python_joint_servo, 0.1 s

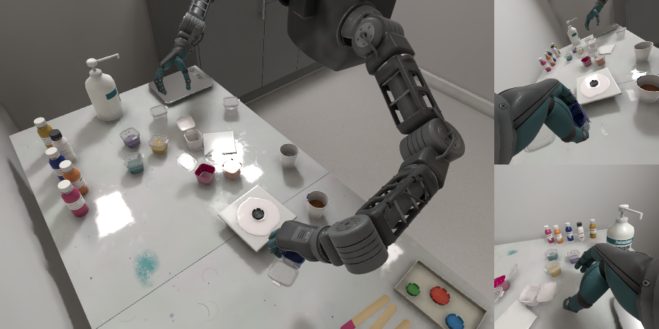R joints 57 67 -73 127 -139 40 -85, 504 -127 128, 8 65 -75, 99 -12 0, 66, tips 15 6 125, 21 87 126, 4 87 125, -13 87 122. L joints 22 69 -6 69 104 -94 -69, 462 566 120, -10 -8 -99, -53 85 -2, 44, tips 16 -14 125, 21 -72 125, 5 -74 126, -13 -72 122. Torso joints 338. Base. Camera 720 836 787, -31 -60 -74, -89 45 0
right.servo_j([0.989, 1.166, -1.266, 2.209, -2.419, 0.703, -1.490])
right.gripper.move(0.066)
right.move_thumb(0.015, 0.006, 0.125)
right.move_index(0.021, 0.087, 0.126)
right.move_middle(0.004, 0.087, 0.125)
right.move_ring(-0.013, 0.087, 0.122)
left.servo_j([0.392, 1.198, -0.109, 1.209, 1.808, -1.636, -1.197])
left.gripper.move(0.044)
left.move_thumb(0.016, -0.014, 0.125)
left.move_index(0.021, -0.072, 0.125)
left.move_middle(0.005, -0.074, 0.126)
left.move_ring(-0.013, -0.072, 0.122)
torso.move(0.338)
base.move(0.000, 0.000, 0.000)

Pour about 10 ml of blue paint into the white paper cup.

right.servo_j([0.990, 1.167, -1.266, 2.210, -2.417, 0.703, -1.492])
right.move_middle(0.004, 0.088, 0.125)
right.move_ring(-0.013, 0.088, 0.122)
left.servo_j([0.524, 1.149, -0.167, 1.037, 1.718, -1.611, -1.184])
left.gripper.move(0.029)
left.move_thumb(0.016, -0.023, 0.124)
left.move_index(0.021, -0.068, 0.124)
left.move_middle(0.005, -0.070, 0.125)
left.move_ring(-0.013, -0.071, 0.122)
